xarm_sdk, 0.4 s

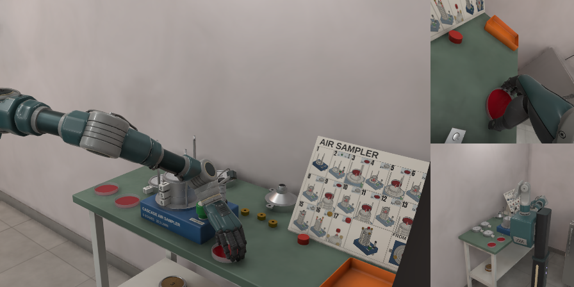R 328 -714 17, 0 0 -100, -29 -96 0, 79, tips 16 0 125, 21 93 126, 4 95 125, -12 91 122, -27 92 108. Base. Camera -683 -1332 772, 78 51 -35, 55 -84 -1
arm.set_servo_cartesian([328.5, -713.7, 16.6, 179.9, -0.3, -17.1])
arm.set_gripper_position(701)
arm.move_thumb(15.8, -0.3, 125.1)
arm.move_index(21.1, 92.6, 125.9)
arm.move_middle(3.9, 95.1, 125.3)
arm.move_ring(-12.4, 91.5, 121.7)
arm.move_little(-27.2, 91.7, 108.3)
base.move(0.0, 0.0, 0.0)

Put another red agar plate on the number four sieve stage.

arm.set_servo_cartesian([328.9, -713.2, 53.6, 179.9, -0.2, -13.7])
arm.set_gripper_position(570)
arm.move_thumb(15.4, 15.3, 126.1)
arm.move_index(20.8, 84.9, 126.6)
arm.move_middle(3.9, 89.1, 125.2)
arm.move_ring(-12.5, 88.5, 121.7)
arm.move_little(-27.2, 91.6, 108.4)
base.move(0.0, 0.1, 0.0)
